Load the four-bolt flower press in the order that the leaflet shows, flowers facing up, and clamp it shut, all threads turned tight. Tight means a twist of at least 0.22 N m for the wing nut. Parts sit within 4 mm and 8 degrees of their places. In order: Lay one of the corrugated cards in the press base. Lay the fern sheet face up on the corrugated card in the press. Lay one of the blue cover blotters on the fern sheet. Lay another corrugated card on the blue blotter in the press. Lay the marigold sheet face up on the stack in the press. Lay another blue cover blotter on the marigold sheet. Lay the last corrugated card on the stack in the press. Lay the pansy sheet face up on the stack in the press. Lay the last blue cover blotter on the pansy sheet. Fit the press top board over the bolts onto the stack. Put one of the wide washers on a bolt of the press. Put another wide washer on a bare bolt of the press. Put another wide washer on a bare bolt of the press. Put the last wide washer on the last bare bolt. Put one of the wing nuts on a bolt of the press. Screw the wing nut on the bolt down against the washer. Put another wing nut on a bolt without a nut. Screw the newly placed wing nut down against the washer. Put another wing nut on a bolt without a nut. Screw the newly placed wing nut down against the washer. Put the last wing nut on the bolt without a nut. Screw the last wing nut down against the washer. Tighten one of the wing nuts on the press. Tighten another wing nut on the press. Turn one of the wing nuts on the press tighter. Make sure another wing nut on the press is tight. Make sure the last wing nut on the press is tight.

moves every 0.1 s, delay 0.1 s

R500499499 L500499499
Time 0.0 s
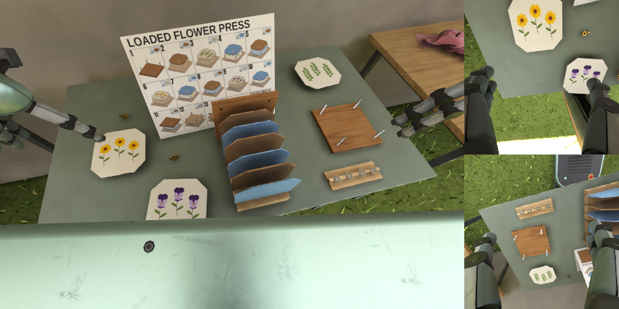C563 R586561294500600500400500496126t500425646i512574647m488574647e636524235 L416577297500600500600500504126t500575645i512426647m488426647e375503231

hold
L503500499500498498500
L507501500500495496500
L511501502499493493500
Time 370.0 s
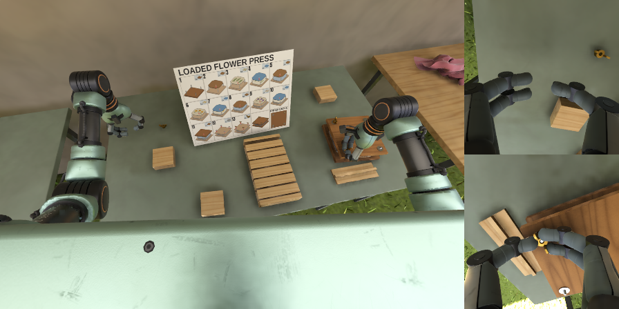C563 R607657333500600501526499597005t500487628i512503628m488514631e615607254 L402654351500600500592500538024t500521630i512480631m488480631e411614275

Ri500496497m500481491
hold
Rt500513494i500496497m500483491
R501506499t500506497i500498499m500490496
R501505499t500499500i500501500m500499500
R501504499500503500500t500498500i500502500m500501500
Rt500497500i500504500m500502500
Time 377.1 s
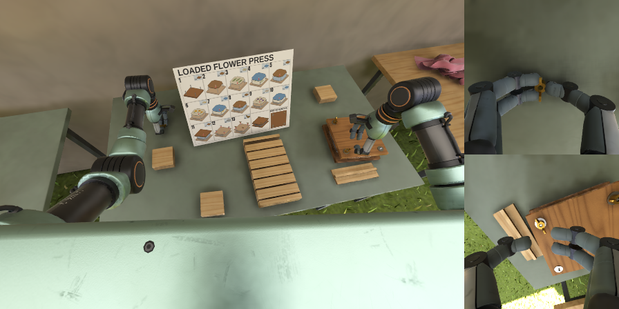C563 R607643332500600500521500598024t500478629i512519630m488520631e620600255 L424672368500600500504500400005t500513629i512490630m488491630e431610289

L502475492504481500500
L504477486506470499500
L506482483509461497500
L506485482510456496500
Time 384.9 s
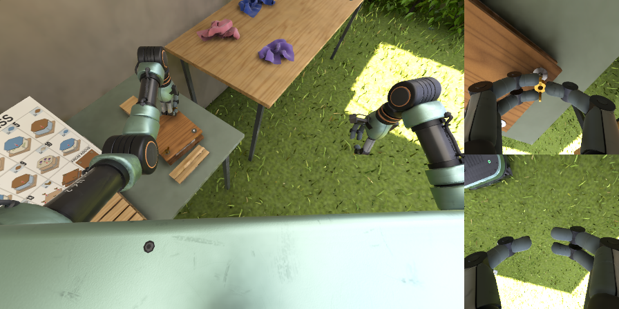C563 R607643332500600500521500598024t500478629i512519630m488520631e620600255 L439655378500600500516500599005t500513629i512490630m488491630e441601298

L497506499500497500500
L499504499
hold
hold
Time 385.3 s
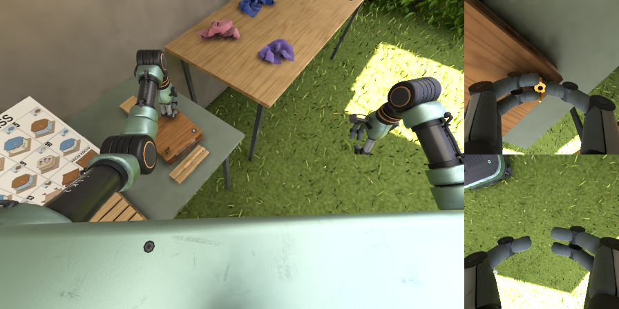C563 R607643332500600500521500598024t500478629i512519630m488520631e620600255 L438657378500600500513500599005t500513629i512490630m488491630e440601298

hold
L499500499500524500500
L499500498500547500500
L499500498500556500500
L499500498500556499500m500502500
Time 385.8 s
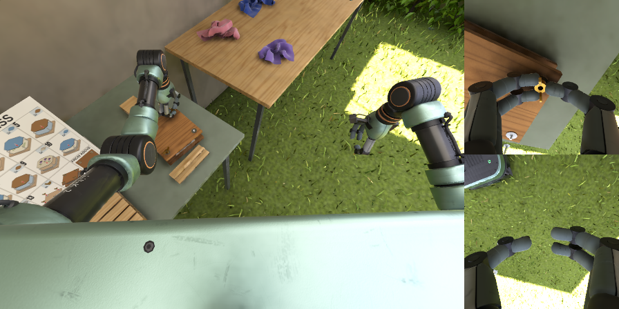C563 R607643332500600500521500598024t500478629i512519630m488520631e620600255 L438657378500600500536500593005t500513629i512490630m488491629e440601298

L499500498500557499500
L499500498500556500500
L499500498500557500500
L499500498500558500500
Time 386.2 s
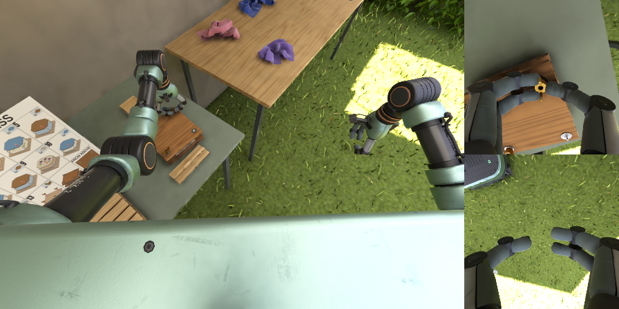C563 R607643332500600500521500598024t500478629i512519630m488520631e620600255 L438657378500600500594500535005t500513629i512490630m488492630e440601298

L499500498500558500500
L499500498500557500500
L499500498500557500500
L499500498500556500500
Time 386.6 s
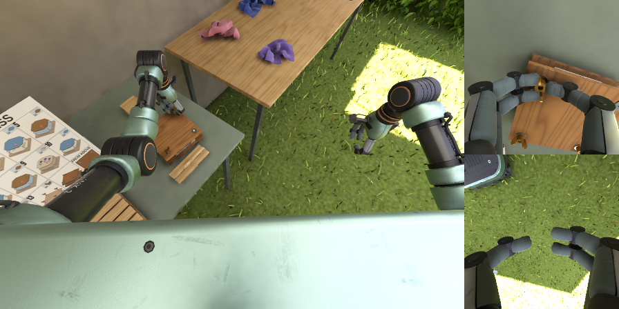C563 R607643332500600500521500598024t500478629i512519630m488520631e620600255 L438657377500600500582500442005t500513629i512490630m488492630e440601298

L499500498500557499500
L498500498500558499500
L498500499500557500500
L498500499500557500500
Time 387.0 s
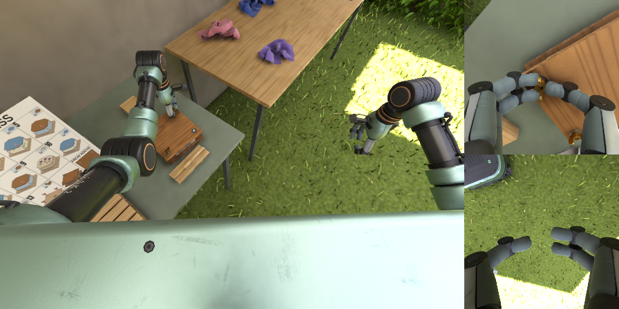C563 R607643332500600500521500598024t500478629i512519630m488520631e620600255 L438657377500600500511500401005t500513629i512490630m488492630e439602297

L499500499500557500500
L499500499500558500500
L499500499500558500500
L499500499500558500500
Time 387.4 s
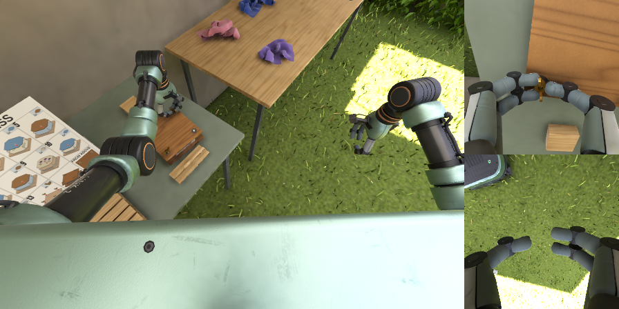C563 R607643332500600500521500598024t500478629i512519630m488520631e620600255 L437657377500600500433500426005t500513629i512490630m488492630e439601298

L499500499501557500500
L499500499501557500500
L499500499500557500500
L499500499500558500500
